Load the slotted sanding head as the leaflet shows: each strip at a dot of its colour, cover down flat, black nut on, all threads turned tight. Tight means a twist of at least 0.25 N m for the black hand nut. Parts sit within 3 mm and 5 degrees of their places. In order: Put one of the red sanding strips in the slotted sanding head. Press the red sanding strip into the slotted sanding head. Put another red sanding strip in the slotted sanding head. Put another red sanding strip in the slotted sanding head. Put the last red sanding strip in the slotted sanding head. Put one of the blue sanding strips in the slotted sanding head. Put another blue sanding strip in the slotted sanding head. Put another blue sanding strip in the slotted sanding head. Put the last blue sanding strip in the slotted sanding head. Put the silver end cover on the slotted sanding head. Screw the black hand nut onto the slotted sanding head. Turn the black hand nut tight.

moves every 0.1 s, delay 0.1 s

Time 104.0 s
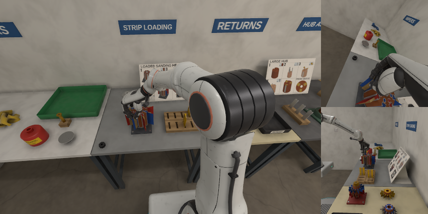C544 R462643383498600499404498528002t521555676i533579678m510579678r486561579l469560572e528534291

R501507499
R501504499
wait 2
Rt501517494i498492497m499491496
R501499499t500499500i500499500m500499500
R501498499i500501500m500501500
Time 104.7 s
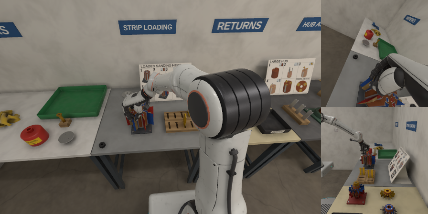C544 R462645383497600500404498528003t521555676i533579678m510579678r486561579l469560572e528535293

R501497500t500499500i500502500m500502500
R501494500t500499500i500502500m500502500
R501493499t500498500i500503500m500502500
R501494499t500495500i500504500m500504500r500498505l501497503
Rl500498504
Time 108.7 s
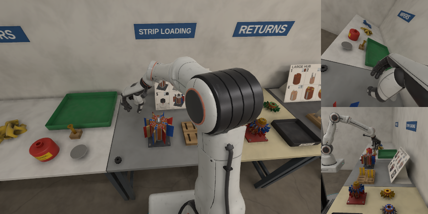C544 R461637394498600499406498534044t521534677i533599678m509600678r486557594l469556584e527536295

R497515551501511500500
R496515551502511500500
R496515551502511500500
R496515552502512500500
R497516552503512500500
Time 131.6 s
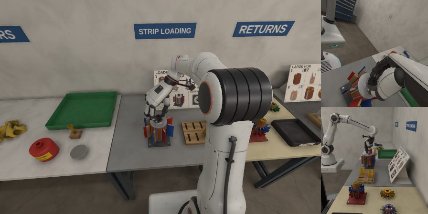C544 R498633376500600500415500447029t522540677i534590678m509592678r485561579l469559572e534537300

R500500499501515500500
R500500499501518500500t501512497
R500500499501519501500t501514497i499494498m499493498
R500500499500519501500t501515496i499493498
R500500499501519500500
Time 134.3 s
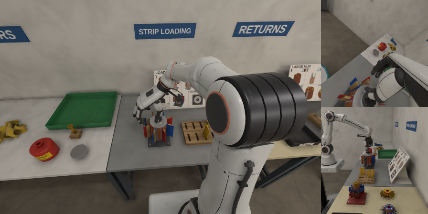C544 R485634371501600501403501478046t531534676i533602678m509602678r486557592l469556584e534532287

R502500515500489500500t488499500
R509501512500490501500t492494501
R513501508500490501500t496492502
R517500503500490500500t500490502
R518500499500491500500t503491502
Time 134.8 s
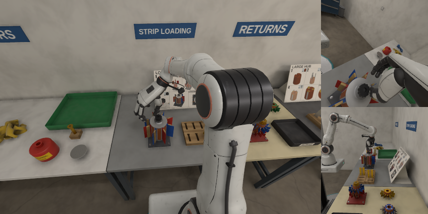C544 R488634377500600502409501459044t514537675i533602678m509602678r486558594l469556584e532536297

R518500493499491500500t506491501
R516500487499492499500t508493501
R511499483499495499500t510497501
R504499482t510501501
R497499482t508505500
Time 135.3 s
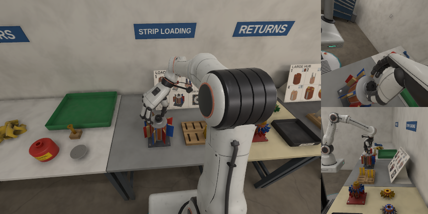C544 R495634372500600502415501447059t519522677i533602678m509602678r486558594l469556584e533536297

R491500484t505508499
R486500489t502510499
R482499494t499511499
R481499501t496511499
R484499508t493509499
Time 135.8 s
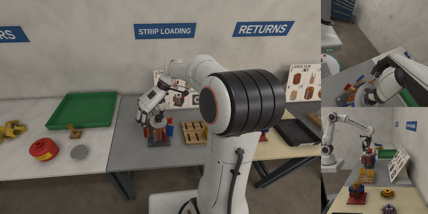C544 R489634366501600501415501448053t531528677i533602678m509602678r486558594l469556584e532534293

R489499515501499501500t489506499
R495499519t487499500
R503500519t489493501
R510501516t491488502
R516501510t496486502
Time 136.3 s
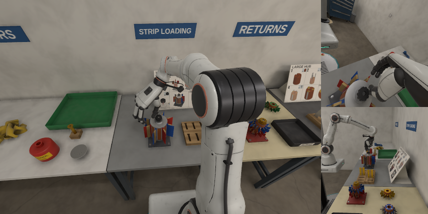C544 R486634374500600501415501447038t518542674i533602678m509602678r486558594l469556584e531537299

R519501504t500485502
R518501497t504487501
R516500490t507492501
R511499484t509496501
R505499483t507501501
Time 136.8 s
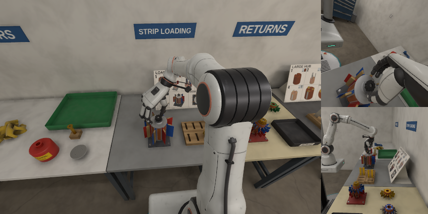C544 R494634373500600501415501447059t516522677i533602678m509602678r486558594l469556584e533537299

R497499483t506505500
R491499485t504507500
R486499489t502510499
R483499494t500513499
R482499502t496514498
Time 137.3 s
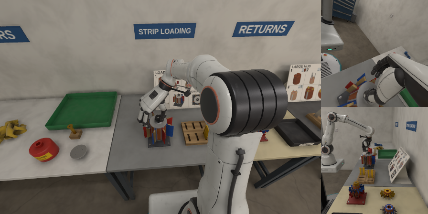C544 R491635367501600501415501447060t529521677i533602678m509602678r486558594l469556584e533534293

R483499509t492512499
R488500515t489507499
R495500519t486500500
R504500519t489494501
R510501517t491489501
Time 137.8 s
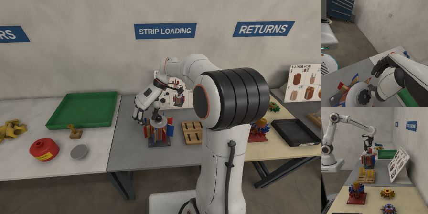C544 R485634372501600501415501447038t521543674i533602678m509602678r486558594l469556584e531536297

R516501511t496487502
R519501504t500485502
R519500497t504488502
R517500490t507491501
R511499485t509496501
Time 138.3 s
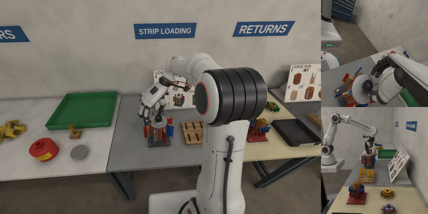C544 R493635375500600501415501447055t513526676i533602678m509602678r486558594l469556584e532537300

R505499483t509501501
R498500482t508505500
R491500484t506508500
R486499489t504510499
R483499495t501512499
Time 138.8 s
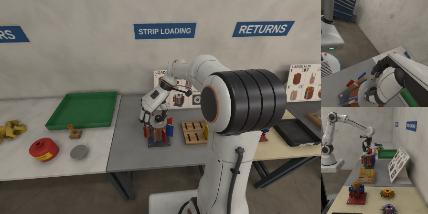C544 R493635367500600502415501447061t526520677i533602678m509602678r486558594l469556584e533534293

R482499502t496513499
R484499509t493510499
R488499515t490508499
R495500519t487500500
R504501518t488494501
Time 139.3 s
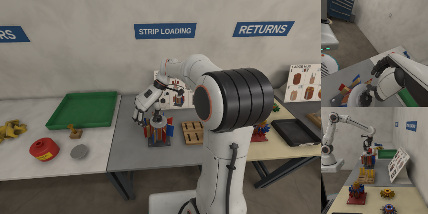C544 R486635370501600501415501448039t527542675i533602678m509602678r486558594l469556584e531535296

R510501516t490489501
R516501511t495486502
R519501505t500484502
R519501497t504486502
R517500492t507491501
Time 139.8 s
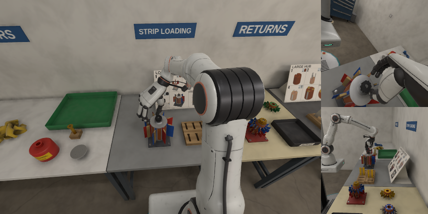C544 R491635376500600501415501447051t512530676i533602678m509602678r486558594l469556584e532538301

R510499492t509496501
Rt509501501
R501500499t506503500
Rt504505500
Rt502506500
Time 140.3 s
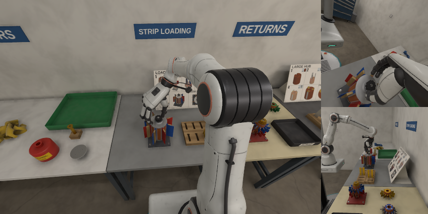C544 R494635374500600501415501447058t522523677i533602678m509602678r486558594l469556584e533537299

Rt501506500
R501499493t501507500
R502500484t501508499
R510500481t501509499
R522499487t501511499
R528499502t500507499
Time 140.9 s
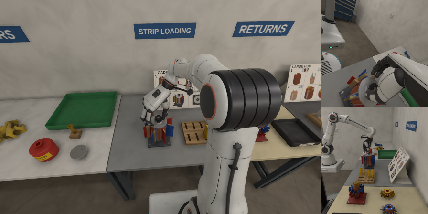C544 R497635369500600501415501447053t523528677i533602678m509602678r486558594l469556584e534535295

R523500517t499500500
R508500529t498498500
R489500538t498497500
R476501535t499498500m499491498
R472501520m499489497
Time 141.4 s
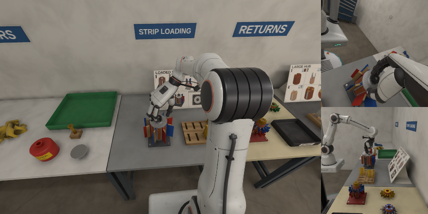C544 R502635379499600500415499447056t522532676i535607679m509611680r486558594l469556584e535539304

R475500498i498491499m500498499
R481498479m500501500
R493498468i501500500
R509498464i501501500m500501501
R523499469
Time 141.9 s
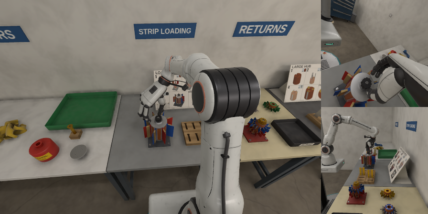C544 R492635377501600501415501447052t517528677i533601678m509602677r486558594l469556584e532538301

R530499480t510511500
R529499499t506510500
R523499516t501502500
R508500529t499499500
R489500539
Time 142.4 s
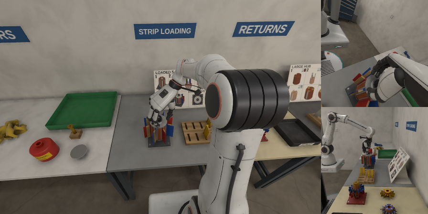C544 R504635372499600502415500447048t523532677i534602678m509602678r486558594l469556584e536535296

R476501536t499499500m498492498
R470501521m499488497
R474500499i496490499m500497499
R480498479i499497500m500500501
R494498468i500499500m500502501
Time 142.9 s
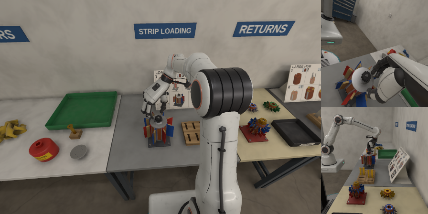C544 R494636382501600500415501447049t522531677i534602678m509600677r486558594l469556584e532541307

R510498464i501501500
R523499469i500501500
R532499479t515507501
R531499496t516512500
R524499516t503503500
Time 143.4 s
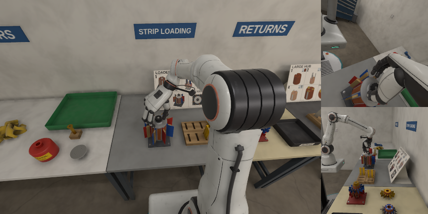C544 R499635369500600502416501446052t520529677i534602678m509602678r486558594l469556584e535534294

R508501530t499500500
R489500538t497499500
R476500535m499491498
R471500521m499488497
R482500498i497490499m500497499
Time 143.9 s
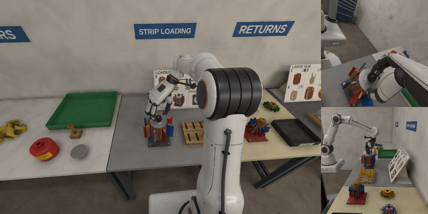C544 R499635382500600500416500446055t522531677i536610679m509604678r486558594l469556584e534540307

R502498475i500497500
R513496472i500499500m500502501
R510497484i501501500
Ri500501500
hold
